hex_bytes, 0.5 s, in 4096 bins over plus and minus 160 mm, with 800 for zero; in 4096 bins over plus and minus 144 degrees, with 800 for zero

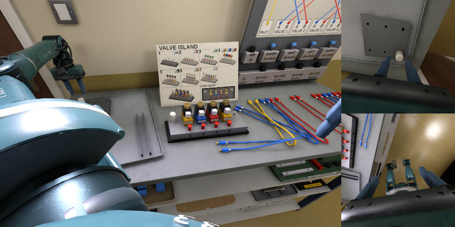R 264 149 101, 0 100 0, 70 0 -72, 110. L -438 358 589, 1 100 -1, -99 1 -17, 40. Base. Head 46 40. Camera 1355, 0 64 77, 100 0 0

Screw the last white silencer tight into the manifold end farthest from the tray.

8008008008008008000007DB83A8A38027FE7D9A1F800800800800800
